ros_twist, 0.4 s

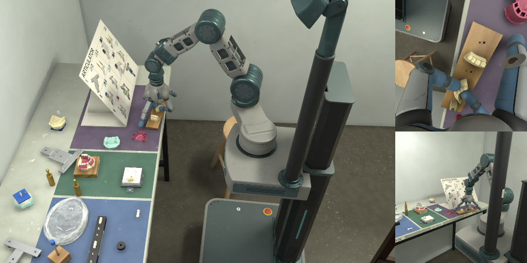R 479 -214 7, 0 0 -100, 88 -47 0, 9, tips 0 -14 128, 120 0 141, 0 14 128, -120 0 141. Base. Camera 191 1115 1221, 6 -71 -70, -99 -10 2

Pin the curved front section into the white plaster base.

twist: {linear: {x: 0.000, y: 0.000, z: 0.012}, angular: {x: 0.00, y: 0.00, z: 0.00}}
gripper: {position: 0.000}
thumb: {thumb_x: 0.000, thumb_y: 0.000, thumb_z: 0.000}
index: {index_x: -0.013, index_y: 0.000, index_z: 0.010}
middle: {middle_x: 0.000, middle_y: 0.000, middle_z: 0.000}
ring: {ring_x: 0.016, ring_y: 0.000, ring_z: 0.013}
cmd_vel: {linear: {x: 0.000, y: 0.000}, angular: {z: 0.000}}
